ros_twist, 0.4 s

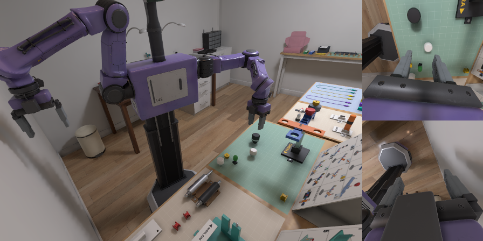R 204 -487 397, 0 0 -100, 0 -100 0, 94. L 385 330 179, 1 1 -100, 100 3 1, 48. Base. Camera 850 -295 682, -77 36 -53, 48 87 -10

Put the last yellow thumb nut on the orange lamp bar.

right_twist: {linear: {x: 0.000, y: 0.000, z: 0.000}, angular: {x: 0.00, y: 0.00, z: 0.00}}
right_gripper: {position: 0.094}
left_twist: {linear: {x: -0.044, y: -0.185, z: -0.125}, angular: {x: 0.00, y: 0.03, z: 1.34}}
left_gripper: {position: 0.048}
cmd_vel: {linear: {x: 0.000, y: 0.000}, angular: {z: 0.000}}
